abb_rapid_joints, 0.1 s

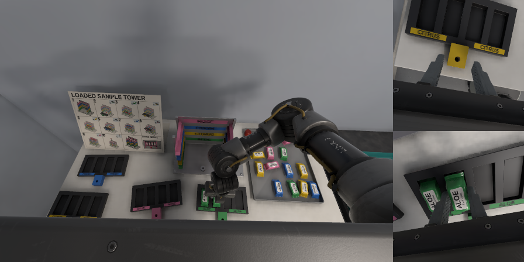R joints 66 6 -122 112 -66 -34 18, 285 -83 38, 0 1 -100, -5 -100 -1, 31. L joints 12 82 -121 113 54 -21 68, 144 512 53, 50 -1 -86, -2 -100 0, 50. Torso joints 937. Base. Head 1 56. Camera 122 1 771, 56 1 -83, 2 -100 0
T_ROB_R: MoveAbsJ [66.4,5.7,-122.0,111.9,-65.7,-34.4,18.2], vmax, fine, tool0;
T_ROB_R: g_MoveTo 31.2;
T_ROB_L: MoveAbsJ [12.0,82.1,-121.3,113.4,54.2,-21.4,67.6], vmax, fine, tool0;
T_ROB_L: g_MoveTo 50.3;
Set_torso [937.2];
Set_base [0.0,0.0,0.0];
Set_head [1.0,55.9];

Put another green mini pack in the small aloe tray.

T_ROB_R: MoveAbsJ [65.2,5.9,-122.3,110.0,-64.4,-34.9,16.0], vmax, fine, tool0;
T_ROB_R: g_MoveTo 25.3;
T_ROB_L: MoveAbsJ [12.1,82.1,-121.3,113.4,54.2,-21.4,67.6], vmax, fine, tool0;
Set_base [0.1,0.0,0.0];
